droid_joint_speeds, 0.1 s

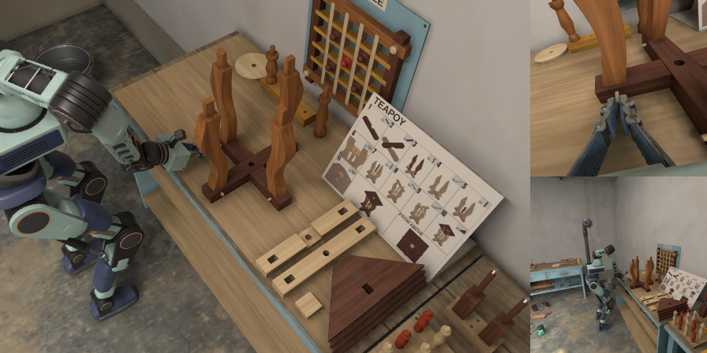R joints 77 68 21 128 -49 -49 152, 446 -244 36, 85 0 -53, 0 -100 2, 7. Torso joints 349. Base. Camera -38 -1112 1247, 37 46 -81, 79 -61 1

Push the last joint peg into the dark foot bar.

[-0.04, 0.01, 0.04, -0.05, 0.06, 0.04, 0.01, 1.00, 0.000, 0.000, 0.000, 0.00]
